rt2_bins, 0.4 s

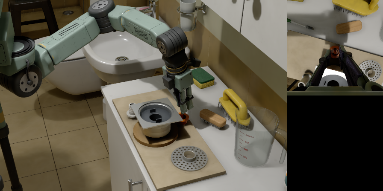R 730 -117 89, 20 10 -97, 41 -91 0, 22. Camera 400 -1213 898, 15 81 -56, 98 -19 -1

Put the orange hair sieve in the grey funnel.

0 128 128 118 128 128 128 206
